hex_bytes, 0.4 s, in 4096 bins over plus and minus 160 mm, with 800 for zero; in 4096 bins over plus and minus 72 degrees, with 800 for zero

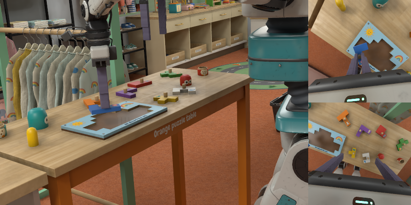R -10 204 1561, 0 100 0, 40 0 92, 128. L -162 344 1223, 0 100 0, -14 0 99, 12. Camera 430, -2 28 96, 100 7 0

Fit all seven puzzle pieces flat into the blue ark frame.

8008008008008008000006D289491B8018094E6FFF
